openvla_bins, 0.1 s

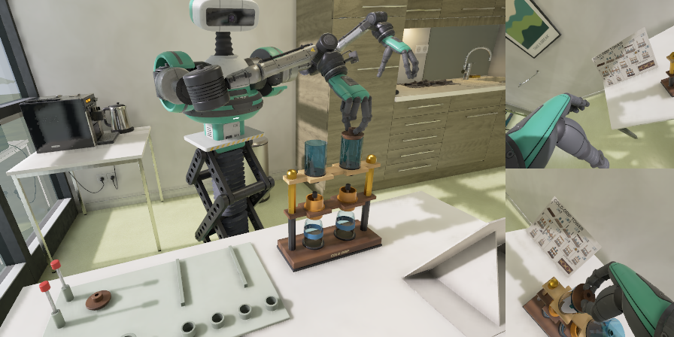R 268 -110 749, 5 92 39, 54 31 -78, 16, tips 15 32 124, 24 62 125, 6 64 125, -10 43 56, -22 42 51. L 525 -347 1042, 5 92 38, -61 -28 74, 96, tips 15 12 123, 21 -106 124, 4 -106 125, -13 -107 122, -28 -104 102. Base. Camera 1309, -5 -92 -38

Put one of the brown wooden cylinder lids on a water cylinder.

128 130 129 128 128 128 3 128 128 128 128 128 128 128 128 128 128 128 128 128 128 128 128 128 128 128 128 128 255 128 128 128 128 128 128 128 128 128 128 128 128 128 128 128 128 128 128
